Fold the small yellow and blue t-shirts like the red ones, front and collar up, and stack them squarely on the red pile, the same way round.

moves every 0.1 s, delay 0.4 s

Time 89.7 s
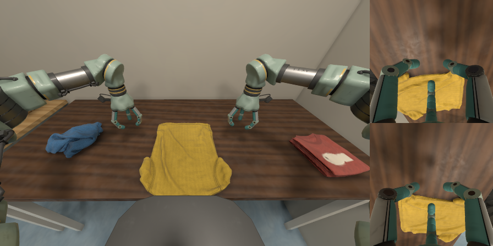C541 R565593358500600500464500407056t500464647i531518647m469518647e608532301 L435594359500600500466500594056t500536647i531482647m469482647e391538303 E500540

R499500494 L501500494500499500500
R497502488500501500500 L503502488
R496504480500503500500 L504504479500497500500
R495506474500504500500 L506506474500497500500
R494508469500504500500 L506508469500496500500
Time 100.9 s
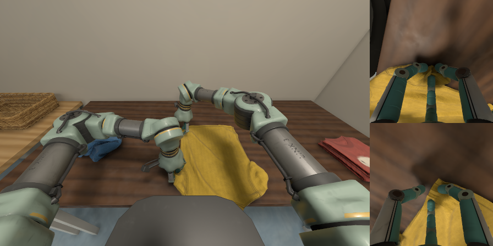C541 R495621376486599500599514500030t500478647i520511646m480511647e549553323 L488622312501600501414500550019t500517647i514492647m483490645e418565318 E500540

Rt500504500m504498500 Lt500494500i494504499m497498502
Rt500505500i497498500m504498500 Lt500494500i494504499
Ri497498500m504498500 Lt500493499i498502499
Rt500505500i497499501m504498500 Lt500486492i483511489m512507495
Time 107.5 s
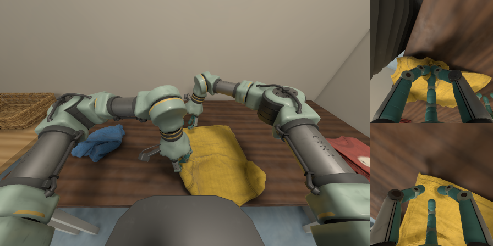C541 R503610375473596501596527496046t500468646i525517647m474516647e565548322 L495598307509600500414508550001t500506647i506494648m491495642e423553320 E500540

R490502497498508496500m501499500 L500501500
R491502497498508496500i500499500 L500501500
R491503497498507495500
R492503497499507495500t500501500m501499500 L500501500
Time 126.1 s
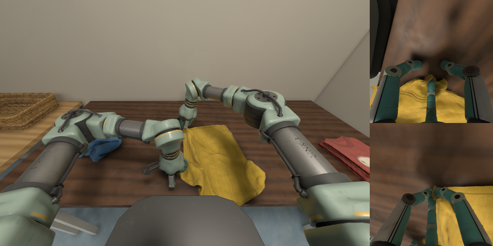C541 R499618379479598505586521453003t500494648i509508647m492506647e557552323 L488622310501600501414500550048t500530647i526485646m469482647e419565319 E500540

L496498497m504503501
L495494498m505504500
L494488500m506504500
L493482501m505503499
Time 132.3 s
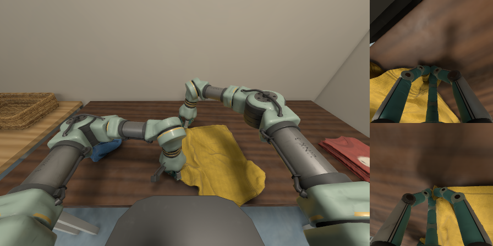C541 R499618379479598505586521453003t500494648i509508647m492506647e557552323 L489622311500600499400500503000t500505647i506493647m493500642e420569318 E500540

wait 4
L499500499501502500500
L497497498501505500500
L494494497500508500500
L490491495500510500500
L488492494500512500500
L486494493500515500500
L484497493500517500500
L484498493500517500500
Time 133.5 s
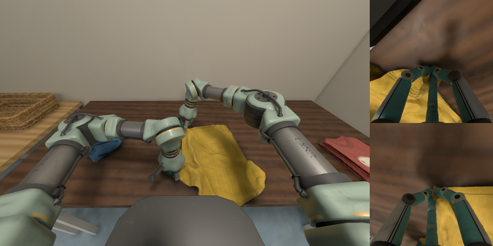C541 R498618379479598505586521453003t500494648i509508647m492506647e557551322 L488621310500600500401500511000t500505647i506493647m493500642e419568318 E500540

L484499494500515500500
L487499494500513500500
L490499496500509500500
L493498496500507501500
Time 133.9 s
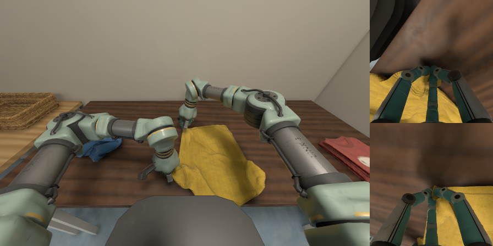C541 R499618379479598505586521453003t500494648i509508647m492506647e557551322 L482620309500600500404500529000t500505647i505493647m493500642e413565316 E500540

L496498498
hold
L500499499500500500500
hold
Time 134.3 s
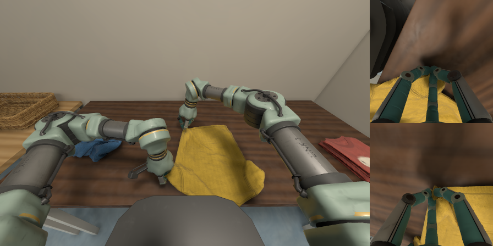C541 R499618379479598505586521453003t500494648i509508647m492506647e557551322 L478620307500600500409500541000t500505647i505493647m493501642e409564315 E500540

hold
L501495499500501499500
L503491499
R501498499500500501500 L505486499500502498500
R501498499500500502500 L507483500500502498500
R502497499 L510480500500503497500
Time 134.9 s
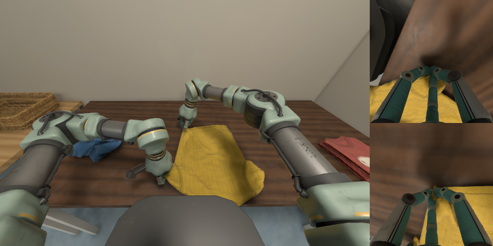C541 R499618379479598505586521453003t500494648i509508647m492506647e557551322 L478620307500600500409500542000t500505647i505493647m493501642e409564315 E500540

R502497499500500502500 L512478501500503497500
R502497499500500502500 L514478501501503497500
R502497499500500503500 L515479501500502497500
R502497499500500503500 L516480500500502496500
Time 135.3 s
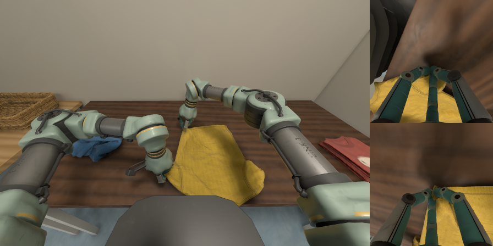C541 R499617379478597505586522453003t500494648i509508647m492506647e558552322 L479615307502600500410502544000t500505647i505493647m493501642e410561315 E500540

R502497499500500503500 L517481500500502496500
R503496499501500503500 L518482501501502496500
R503496499501500503500 L520483501500502496500
R504496500500500504500 L521485501500501496500
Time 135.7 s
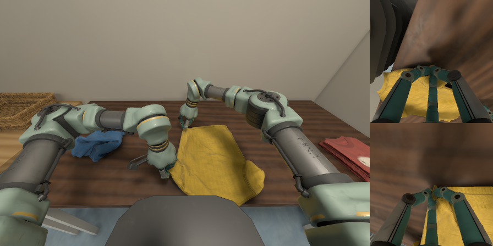C541 R499617379475597505585524453003t500494648i509507647m492506647e559552322 L484608308506600500412505547000t500505647i505493647m493501642e413557317 E500540

R503497500500500504500 L522487501500501496500
R504497501500500504500 L522489501501501495500
R505497500501500504500 L523491501500501495500
R505497500501500505500 L523492501500501494500
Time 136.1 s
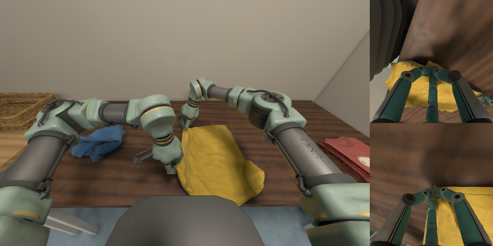C541 R500616380472596506584527453003t500494648i509507647m492506647e562552322 L491602309511599500413510549000t500505647i505493647m492501642e417555318 E500540

R505498500501500506500 L524494501500500494500
R505499500501500506500 L524495501500500494500t500470476i467525462
R506499500501500505500 L524496501500500494500
R506498500501500505500 L524497501500500495500
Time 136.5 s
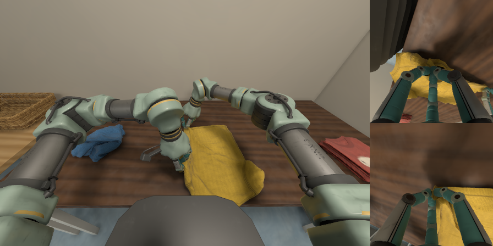C541 R501615380467594506583532454003t500494648i509507647m492507648e565554322 L498599309516599500415514550000t500504646i503493647m492502642e422555320 E500540

R506498500501500505500 L524500501501500495500i469525464
R505499500500500505500 L524502501501500496500
R505500500500500505500 L524505501501500496500
R505500500500500505500 L523506501500500496500
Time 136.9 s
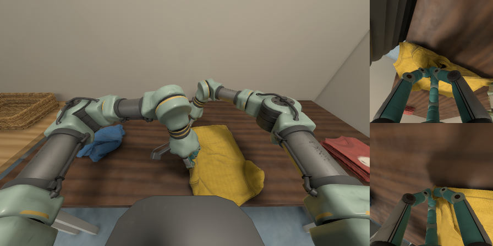C541 R502615381461592507580538454003t500494648i509507646m492507648e570556321 L507597310523597499416520550000t500503646i500492646m491503642e427557321 E500540

R505500500500500505500 L522508502500500496500
R505500500500500505500 L521509501500500496500
R505501500500500505500 L521510501500500496500
R505501499501500505500 L520512501500500496500i470526464
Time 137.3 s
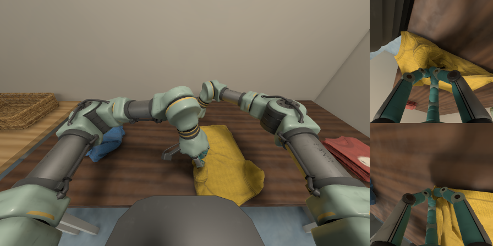C541 R504615381455589507578542454003t500494648i509507646m492507648e573558321 L515599311528596500417524550000t500503645i500492646m491503642e433560322 E500540

R505501499501499506500 L519514501500500496500
R505501499501499506500 L517516501500500496500
R505502500500500506500 L516517501
R504503500500500507500 L514518501501500497500
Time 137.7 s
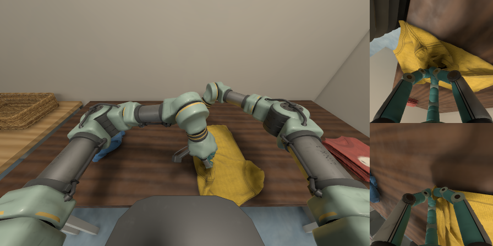C541 R506616382450586507575547454003t500494648i509507646m492507648e576560320 L523602312532595500418528550000t500503645i499492645m491503642e438565322 E500540

R504502500500500507500 L513519501
R504502499500500507500 L510518500500500498500
R503502499500500506500 L507516500
R502502499500500505500 L504513499
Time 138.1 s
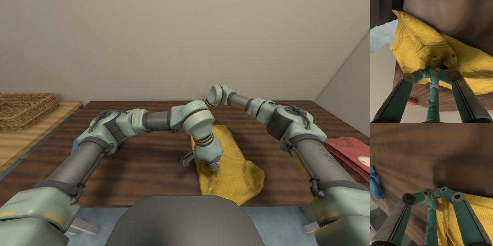C541 R507617382444583507572552455003t500494648i509507646m492507648e579564319 L529608313536593499419531550000t500503645i498492645m491503642e442570322 E500540

L502509499
R500500499500500502500
hold
hold
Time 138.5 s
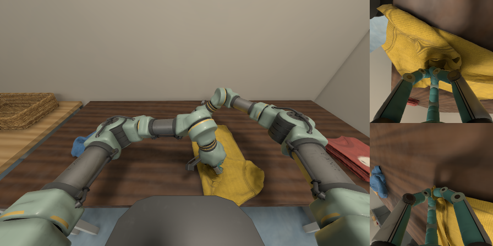C541 R508618382438578507568558455003t500494648i509507646m492507648e582567318 L533615313537593499420533550000t500503645i498492645m491503642e443575321 E500540

hold
hold
hold
L498499499
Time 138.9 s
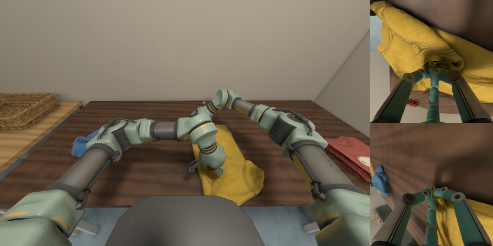C541 R509618382436576506566560455003t500494648i509507646m492507648e582568317 L533616313538593500420533550000t500503645i498492645m491503642e443576321 E500540

R498499499
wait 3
R499498498501500499500 L498496499
R498497498501500498500 L497493498501500501500
R496496498500500497500 L495489498
